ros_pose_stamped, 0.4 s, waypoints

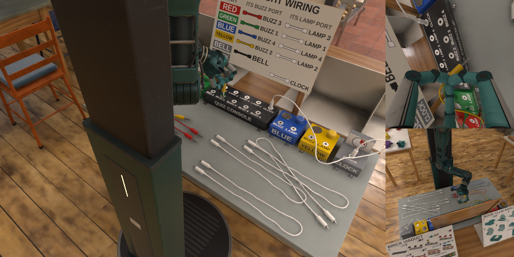R 371 32 139, 42 -23 -88, -50 75 -44, 0, tips 0 -10 137, 5 3 133, -8 5 138. Base. Camera -417 -411 781, 57 43 -70, 60 -80 1
pose: {position: {x: 0.3712, y: 0.0316, z: 0.1393}, orientation: {x: -0.306, y: 0.919, z: -0.182, w: 0.170}}
gripper: {position: 0.0002}
thumb: {thumb_x: 0.0000, thumb_y: -0.0096, thumb_z: 0.1371}
index: {index_x: 0.0052, index_y: 0.0030, index_z: 0.1332}
middle: {middle_x: -0.0083, middle_y: 0.0048, middle_z: 0.1377}
base: {forward: 0.0000, left: 0.0000, turn_left: 0.000}

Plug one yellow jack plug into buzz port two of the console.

pose: {position: {x: 0.3988, y: 0.0086, z: 0.1578}, orientation: {x: -0.172, y: 0.938, z: -0.164, w: 0.251}}
gripper: {position: 0.0000}
thumb: {thumb_x: 0.0000, thumb_y: 0.0044, thumb_z: 0.1258}
index: {index_x: -0.0066, index_y: -0.0039, index_z: 0.1230}
middle: {middle_x: 0.0107, middle_y: -0.0062, middle_z: 0.1204}
base: {forward: 0.0001, left: 0.0000, turn_left: 0.000}
